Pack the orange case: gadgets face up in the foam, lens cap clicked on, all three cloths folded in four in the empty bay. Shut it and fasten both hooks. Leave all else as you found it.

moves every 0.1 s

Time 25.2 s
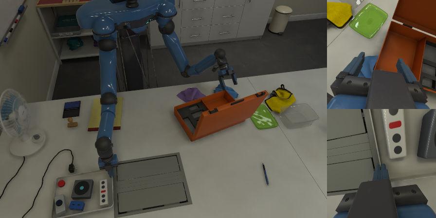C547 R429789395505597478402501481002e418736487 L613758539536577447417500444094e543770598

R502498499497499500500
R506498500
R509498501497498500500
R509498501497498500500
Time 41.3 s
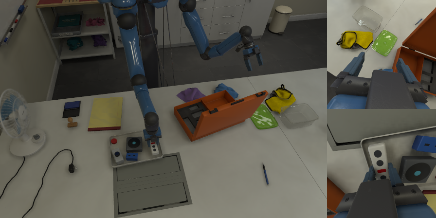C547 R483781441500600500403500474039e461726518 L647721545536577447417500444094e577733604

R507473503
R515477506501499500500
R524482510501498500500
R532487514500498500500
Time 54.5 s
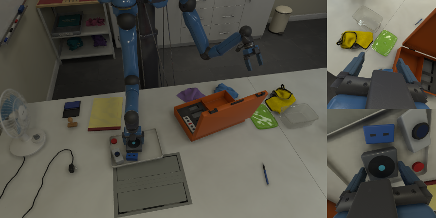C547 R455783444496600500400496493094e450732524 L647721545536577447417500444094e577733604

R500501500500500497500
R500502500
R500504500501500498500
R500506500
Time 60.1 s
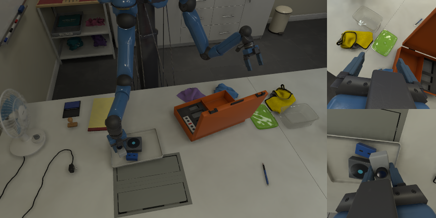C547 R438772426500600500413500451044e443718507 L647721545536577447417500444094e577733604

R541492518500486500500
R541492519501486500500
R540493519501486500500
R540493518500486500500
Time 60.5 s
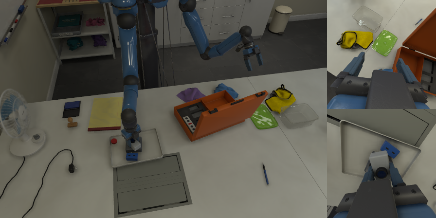C547 R458768435500600500428500431044e451724513 L647721545536577447417500444094e577733604

R541494518500486499500
R542494518500486499500
R542495519501487500500
R541496518500487500500
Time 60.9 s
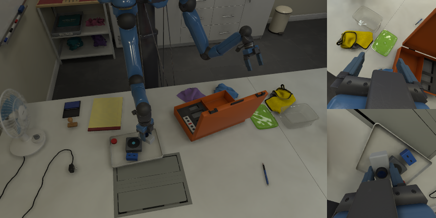C547 R477765443500600500444500417044e458727519 L647721545536577447417500444094e577733604

R541498518500486500500
R541498519500486500500
R541498519500487499500
R541497518500487499500
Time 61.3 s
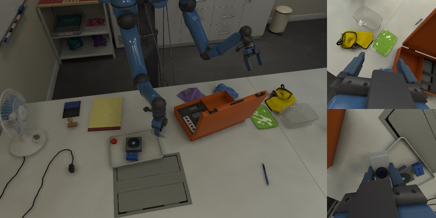C547 R493765451500600500460499408044e466728523 L647721545536577447417500444094e577733604

R541497518501486500500
R541497518501486500500
R542498519500486500500
R541498520500487500500
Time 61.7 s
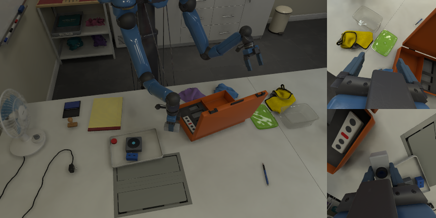C547 R514764460500600500483500401044e474727525 L647721545536577447417500444094e577733604

R537498523500487499500
R534498527500487499500
R532499531500488500500
R531500533500488500500
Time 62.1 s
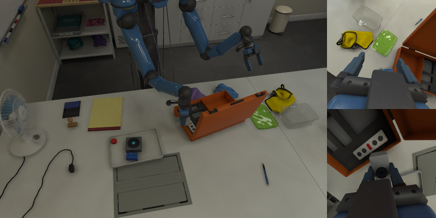C547 R530764472500600500503500400044e480728530 L647721545536577447417500444094e577733604

R531500533500488500500
R530500534500488500500
R530500534500488499500
R530500533501488499500
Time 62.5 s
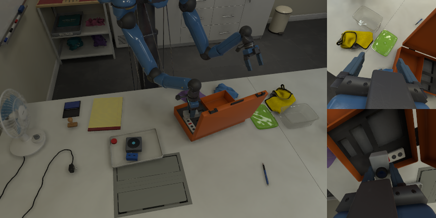C547 R542764485500600500519500402044e485728537 L647721545536577447417500444094e577733604

R530500533501488500500
R529501532500489500500
R523505525500491500500
R515510517500494500500
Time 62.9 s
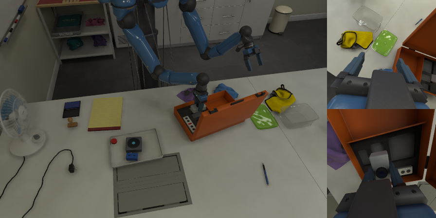C547 R556765500499600500538500407044e491727542 L647721545536577447417500444094e577733604

R507515508500497499500
R501519502
R500516500
R500511500
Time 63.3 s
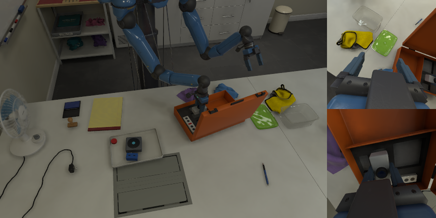C547 R558773502500600500540500408044e490728544 L647721545536577447417500444094e577733604

R500505500
hold
hold
hold
R499501500
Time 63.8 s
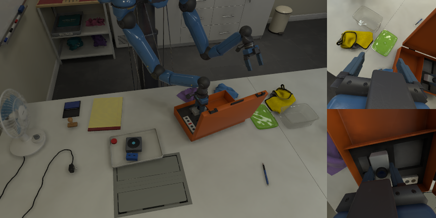C547 R558774502500600500540500408044e490728544 L647721545536577447417500444094e577733604

R498503500
R498504499
R498505499
R499505499
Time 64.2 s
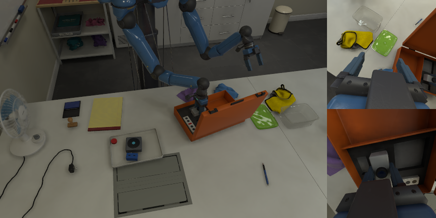C547 R557776502500600500540500408044e490729544 L647721545536577447417500444094e577733604

R500504500
R500504500
R499505501
R499504501
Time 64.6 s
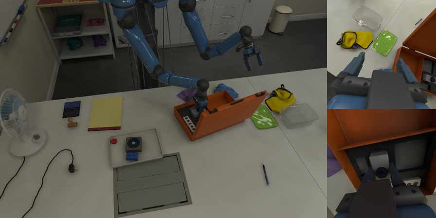C547 R557779502500600500540500408044e489729544 L647721545536577447417500444094e577733604

R500503500
hold
R500500500
hold
hold
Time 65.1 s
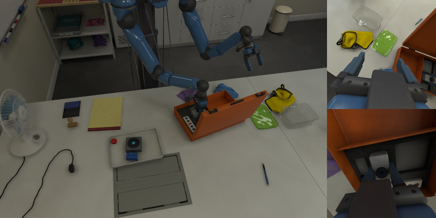C547 R557780502500600500540500408044e489729544 L647721545536577447417500444094e577733604

R500501500
R500502500
R500503500
R500503500
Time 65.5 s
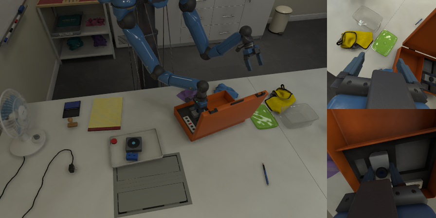C547 R557781502500600500540500408044e489729544 L647721545536577447417500444094e577733604

hold
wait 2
R499500501
R499501501500500500510
R500501500500500500505
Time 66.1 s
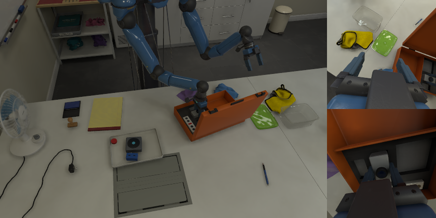C547 R557782502500600500540500408044e489729544 L647721545536577447417500444094e577733604

hold
hold
hold
hold
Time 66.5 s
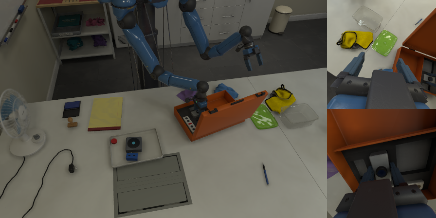C547 R557782502500600500540500408049e489729544 L647721545536577447417500444094e577733604

R500500500500500500505
hold
hold
hold
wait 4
